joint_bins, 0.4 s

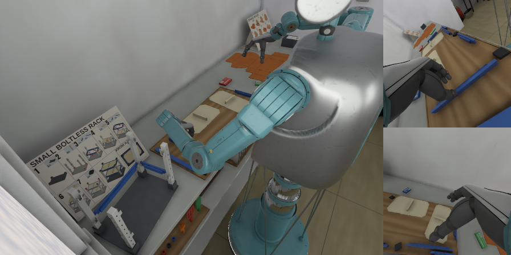R joints 57 91 -54 133 69 -50 67, 412 -301 354, 8 39 -92, 99 -15 2, 96, tips 15 -12 123, 21 106 124, 4 106 125. L joints 29 18 -20 75 58 -81 -71, 465 162 75, 1 1 -100, -12 99 0, 29, tips 15 -25 125, 21 -69 125, 4 -69 125. Torso joints 406. Base. Camera -129 685 835, 55 -52 -65, -72 -69 -6

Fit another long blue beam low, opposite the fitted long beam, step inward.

128 128 128 128 128 128 128 255 128 128 128 128 128 128 128 128 128 128 128 128 126 128 129 127 77 128 128 128 128 128 128 128 128 128 128 128 128 128
